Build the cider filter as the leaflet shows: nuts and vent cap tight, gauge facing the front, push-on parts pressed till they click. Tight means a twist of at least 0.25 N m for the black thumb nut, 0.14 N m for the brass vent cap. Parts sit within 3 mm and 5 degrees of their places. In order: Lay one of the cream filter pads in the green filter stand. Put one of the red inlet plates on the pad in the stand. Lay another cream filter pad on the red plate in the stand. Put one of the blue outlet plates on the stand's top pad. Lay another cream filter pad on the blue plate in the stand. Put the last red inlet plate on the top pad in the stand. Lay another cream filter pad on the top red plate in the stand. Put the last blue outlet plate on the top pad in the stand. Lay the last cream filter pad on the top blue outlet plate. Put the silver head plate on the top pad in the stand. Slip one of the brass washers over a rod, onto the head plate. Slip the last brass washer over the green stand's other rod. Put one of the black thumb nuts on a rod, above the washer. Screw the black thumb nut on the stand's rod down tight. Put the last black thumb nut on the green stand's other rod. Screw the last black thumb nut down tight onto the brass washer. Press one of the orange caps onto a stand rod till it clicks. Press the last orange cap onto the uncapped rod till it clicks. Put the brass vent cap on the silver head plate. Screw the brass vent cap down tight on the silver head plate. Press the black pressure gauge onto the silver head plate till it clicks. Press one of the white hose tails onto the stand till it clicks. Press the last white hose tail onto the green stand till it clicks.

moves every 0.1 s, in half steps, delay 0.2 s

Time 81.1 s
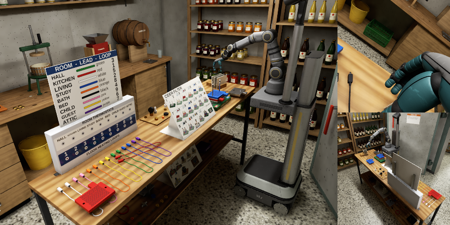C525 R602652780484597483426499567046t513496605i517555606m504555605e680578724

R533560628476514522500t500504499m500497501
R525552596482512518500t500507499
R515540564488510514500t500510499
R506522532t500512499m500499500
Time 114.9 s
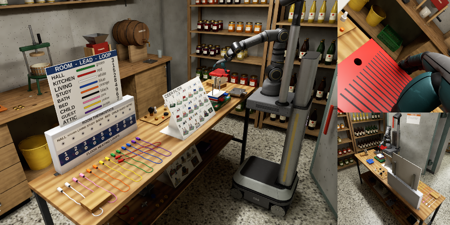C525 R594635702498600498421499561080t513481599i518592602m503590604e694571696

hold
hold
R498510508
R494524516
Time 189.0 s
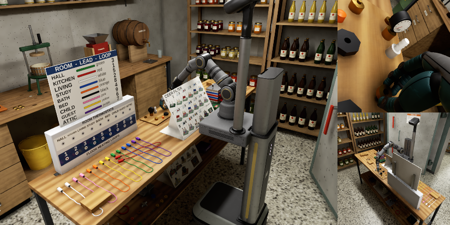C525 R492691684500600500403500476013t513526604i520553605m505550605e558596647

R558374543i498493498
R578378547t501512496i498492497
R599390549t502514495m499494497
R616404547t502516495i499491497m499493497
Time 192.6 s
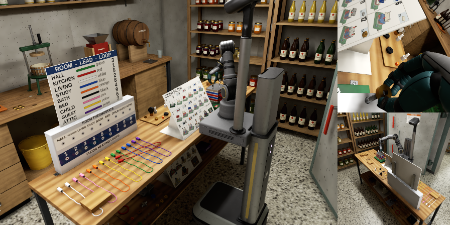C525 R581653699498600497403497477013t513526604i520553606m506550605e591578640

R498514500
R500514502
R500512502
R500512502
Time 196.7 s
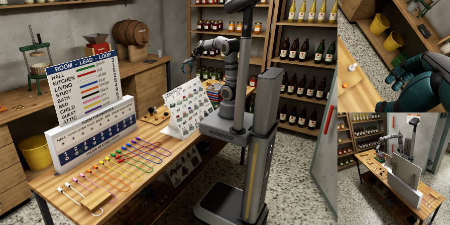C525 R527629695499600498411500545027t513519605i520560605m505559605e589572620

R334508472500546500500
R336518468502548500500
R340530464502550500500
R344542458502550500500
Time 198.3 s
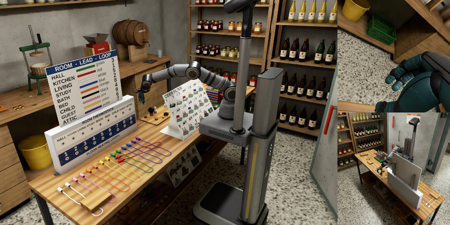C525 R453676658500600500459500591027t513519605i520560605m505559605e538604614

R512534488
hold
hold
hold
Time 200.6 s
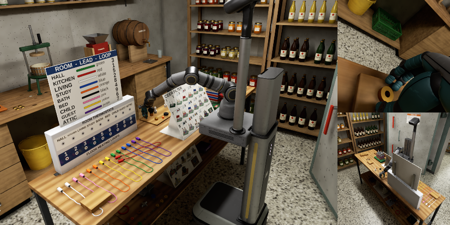C525 R457695654500600500459500591027t513519605i520560605m505559605e535609611

hold
Rm500496500
Rt500506499i499495500m500496500
Rt500506499i500495500m500496500
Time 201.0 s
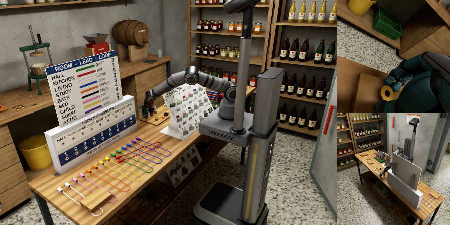C525 R457695654500600499459501591021t513522605i520556605m505556605e535609611

Ri500495500m500496500
Rt499500500i500501500
Rt500506498i499497499m500498499
Rt501513496i499494498m500496498
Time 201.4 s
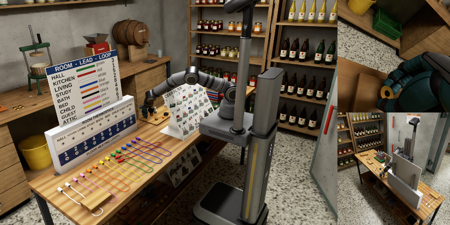C525 R457695654500600499459500591016t513524605i521553606m505552605e535609611

Rt502518494i498491497m500494497
Rt502516495
Ri498491497m500493497
R502500500
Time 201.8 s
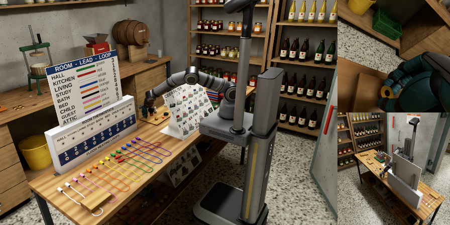C525 R457695654500600499459500591014t513526604i520553605m505552605e535609611

R502494502
R500476504500496500500m500494498
R498450508500488500500t501513496m500495498
R494416518500480500500t501511497i499493498m500496499
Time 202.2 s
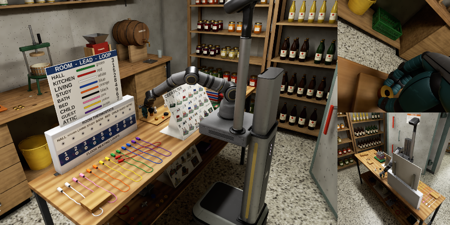C525 R457695654500600500459500591014t513526604i520553605m505551605e536609611

R492384530500470500500
R490362544500466500500
R491350554500464502500
R497348564500466502500
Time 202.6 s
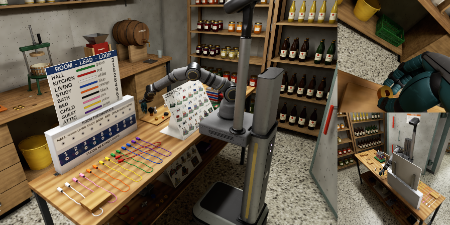C525 R456681657500600500448500586014t513526604i520553605m506552605e541600615

R503350570500466502500
R515354576500468500500
R527358578500468500500
R541362582500468500500
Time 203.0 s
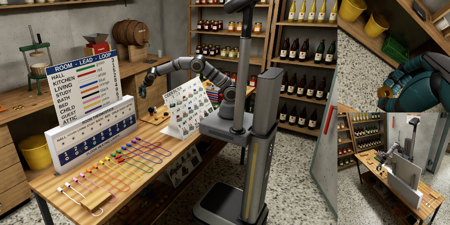C525 R455655667499600500432500573014t513526604i520553605m506552605e549592625

R557370585500466502500
R573382585500466502500m499495498
R589394585500466502500t502512497
R605408581500468500500t502511497m500496498
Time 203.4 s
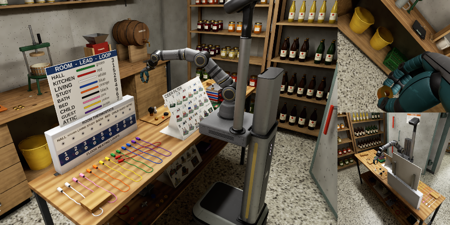C525 R462632681499600500419499559014t513526604i520553605m505552605e556589634

R619424579500468500500t502512497i499492498m500495498
R631440573502468500500t501514495m500495497
R641458570500470500500t501516495i499491497m500494497
R649474564500470500500
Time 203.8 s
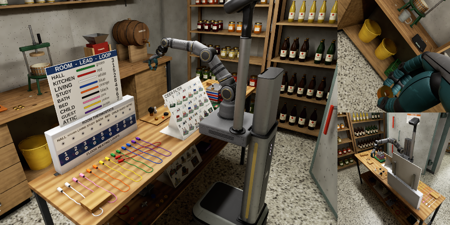C525 R479617695498600500409499543014t514526604i520553606m505551605e568585640

R653488558500472500500i498490497
R655500552500472500500i498491497
R658510546500474498500
R658522542500478498500
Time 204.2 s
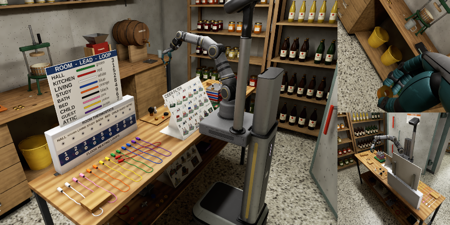C525 R504613706497600500404498526013t513526604i520553606m505551604e581580642

R658530538498482498500
R658538534498488498500
R658544530498492498500
R656550526
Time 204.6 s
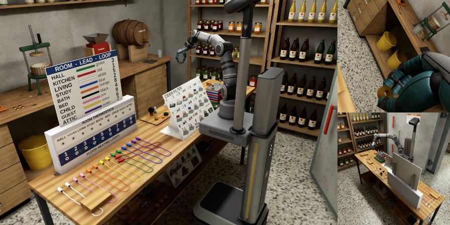C525 R530616713497600500401497514013t513526604i520553606m505551604e590579641

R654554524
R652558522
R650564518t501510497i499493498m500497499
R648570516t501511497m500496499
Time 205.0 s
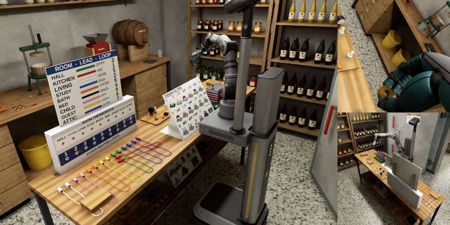C525 R557624718498600500401498511013t513526604i520553606m505551604e597578641

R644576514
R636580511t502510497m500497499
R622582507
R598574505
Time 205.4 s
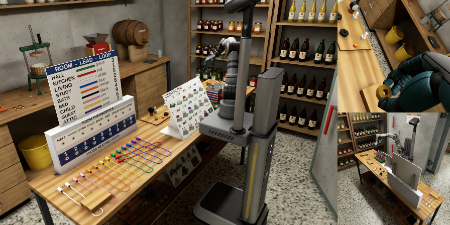C525 R582636721497600499401498511013t512526604i521553606m506550605e604581645

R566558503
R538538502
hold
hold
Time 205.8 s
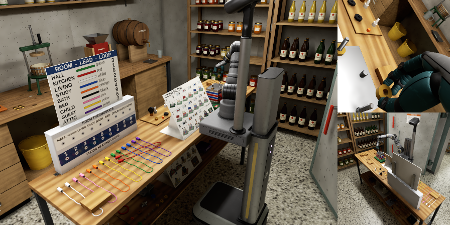C525 R598648722498600499401498511013t513526604i521553606m506550604e609584648

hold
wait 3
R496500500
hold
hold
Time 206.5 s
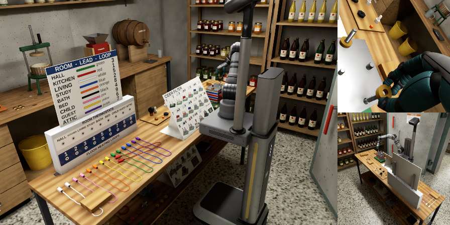C525 R599650722498600499401498511013t513526604i521553606m506550604e609585649

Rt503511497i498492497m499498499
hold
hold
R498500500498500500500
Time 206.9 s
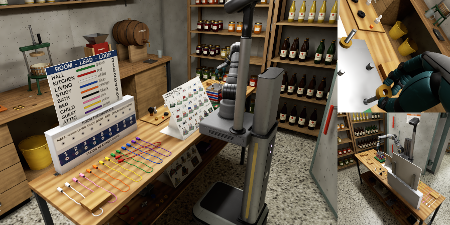C525 R599650722498600499401498511013t513526604i520553605m505550604e609585649

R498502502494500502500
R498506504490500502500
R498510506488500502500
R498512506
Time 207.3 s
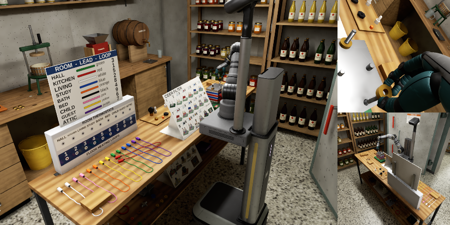C525 R599650722497600497401498511013t513526604i520553605m505550604e609586650

R498514504
R500514502
R500514500
R500514500
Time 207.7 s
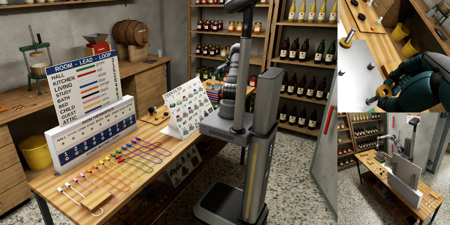C525 R599652723497600493401498511013t513526604i520553605m505550604e610588652

R498514500
R498514500
R498514500
R500514500t501510497m500499500
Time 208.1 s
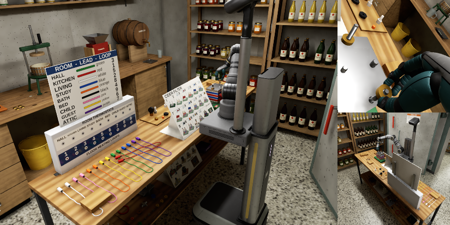C525 R599655723497600493401498511013t513526604i520553605m505550604e610588653

R500514500
R500514500
R498514500
R498514502t502511497i499491497
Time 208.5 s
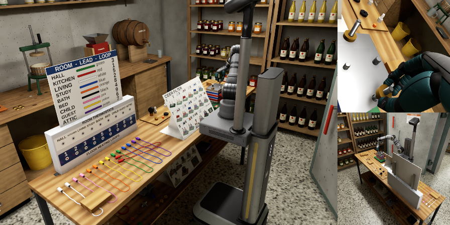C525 R599657723497600493401498511013t513526604i520553605m505550605e610589653

R498512502
R498512500
R498514500t502512496m500498499
R498514500t503513496i498491497m500497499
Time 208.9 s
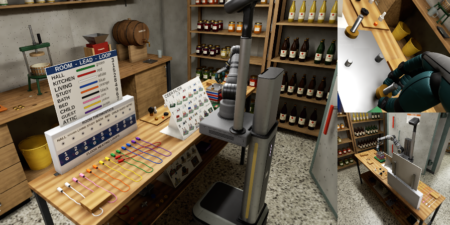C525 R599660723497600493401498511013t513526604i521553605m505551605e611589654

R500512500
R500510500i498490497
hold
hold
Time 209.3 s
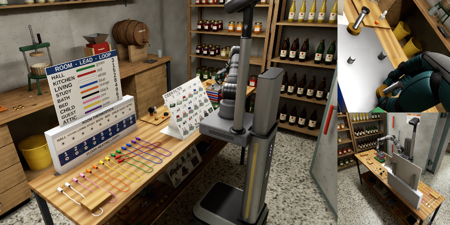C525 R599662723497600493401498511013t513526604i520553605m505550605e611590654

hold
Rt501509498i499493498m500498499
R498496500t500502500i500498500m500499500
R498486500t500499500i500501500m500501500
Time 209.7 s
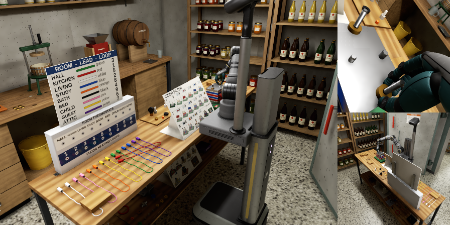C525 R599662723497600493401498511013t513526604i521553605m505550605e611590654

R496474500t500499500i500501500m500502500
R490448500500496500500t500498500i500502500m500503500
R478428498500492500500t500498500i500503500m500503500
R448424493500482500500t500493499i499507499m500508500
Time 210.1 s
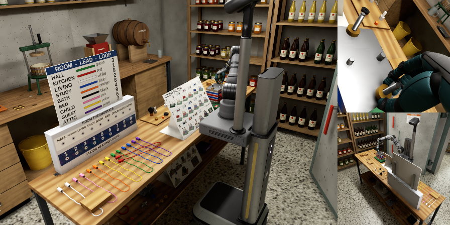C525 R599658723497600493401498511017t513524605i521555606m505552605e610589653

R416438485502472500500t500488500i499511500m500513501
R382474475504460500500t500486500i499512500m500515501
R362508465504454500500t500490500
R352538456504454500500t500495500m501505500
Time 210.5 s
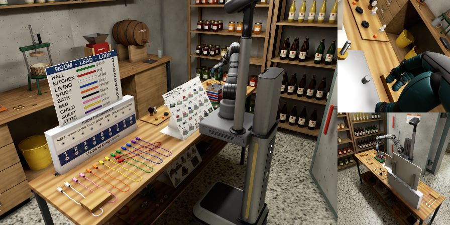C525 R587648720498600494400498497038t513514604i520565606m505564606e606586651

R353552450504458502500
R357558444504462502500
R359560440504466500500
R361562437502468500500m500501500
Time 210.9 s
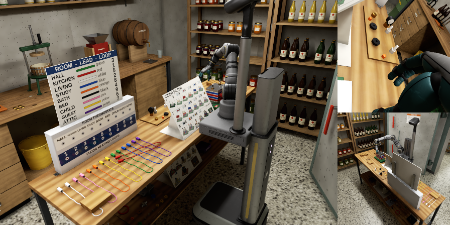C525 R563655712499600496404498471048t512509604i520569606m506569606e599585651

R363564433502468500500
R365564429502468502500
R365564427504468500500
R369566425504468500500
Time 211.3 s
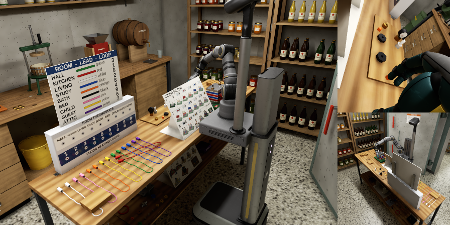C525 R539666701500600497412499453048t512509604i520569606m506570606e591586653

R371566425504470500500
R381564427504476502500
R393560431502484502500
R421548447
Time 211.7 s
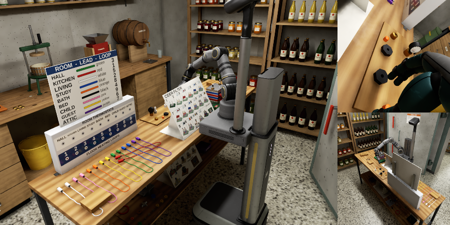C525 R518678688500600499421500438048t512509604i520569606m506570606e581591656

R446536463
R472520482
hold
hold
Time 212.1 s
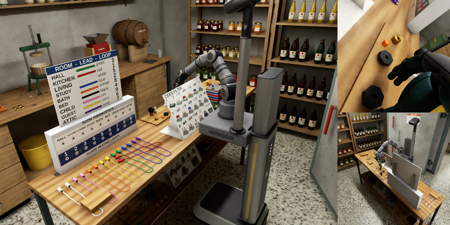C525 R506685680500600500423500436048t512509604i520569606m506570606e575595658

hold
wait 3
R504500500
hold
hold
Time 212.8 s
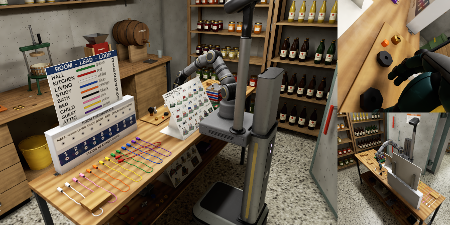C525 R506685680500600500423500436048t512509604i520569606m506570606e575595658

hold
hold
R500510502
R500522502
R500538502
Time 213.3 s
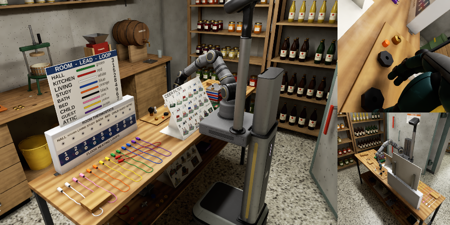C525 R506685680500600500423500436048t512509604i520569606m506570606e575595658

R500546502
R500542500
R500528500
R500514500
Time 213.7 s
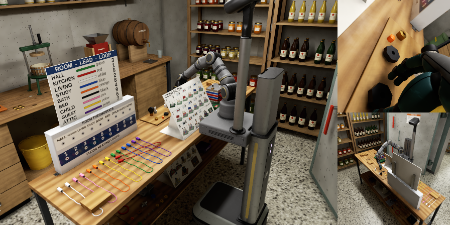C525 R506692680500600499423499436048t512509604i520569606m506570606e574599660

hold
hold
hold
Rt500503500i500498500m500497500
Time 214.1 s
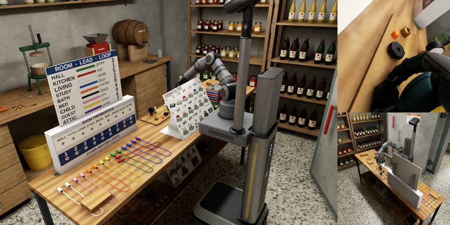C525 R506694680500600500423500436048t512509604i520569606m506570606e574600661

Rt500505500i500496500m500494500
Rt500505500i500495500
Rt500505500i500495500m500494500
Rt500504500i500495500m500494500
Rt500504500i500494500m500494500
Rt500504500i500494500m500494500
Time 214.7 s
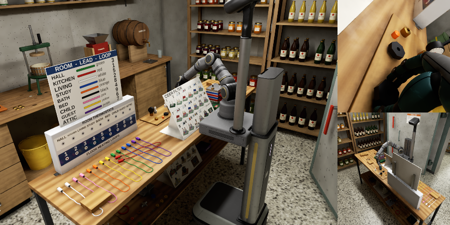C525 R506694680500600500423500436037t513514604i520564606m506563606e574600661

Rt500499500i500494500m500500499
Rt500503500i500498500m500497499
Rt501510498i500496499m500495498
Rt501517497i499494498m499492498
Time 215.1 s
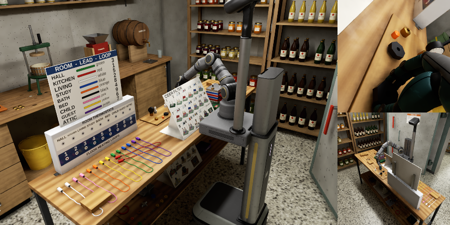C525 R506694680500600500423500436033t513514605i520559606m506560606e574600661

Rt502519496i499493498m499492497
Ri499491498m499491497
Rm500491497
R500498500t501517496
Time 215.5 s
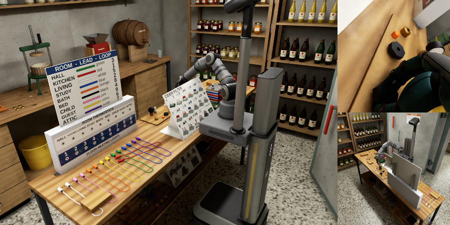C525 R506694680500600500423500436030t513516604i520559606m505559605e574600661

R500494500
R500488502
R506470510500502498500
R514450522500504498500
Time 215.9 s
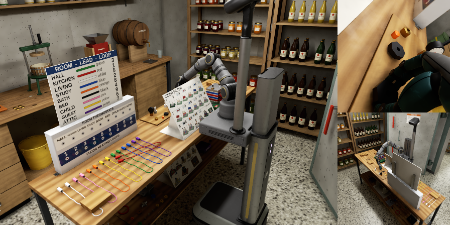C525 R506694680500600500423500436029t513516604i521559606m505558605e574599661

R532424542502508500500
R547408557500512500500
R569398567500512500500
R585398567500512498500
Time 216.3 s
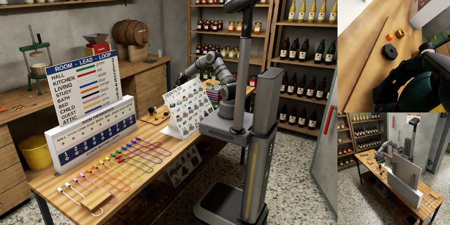C525 R509685684500600500421500438029t513516604i521559606m505558605e578594658

R601402561500510498500
R611408553500510498500
R622416543498510500500
R630424533498508500500
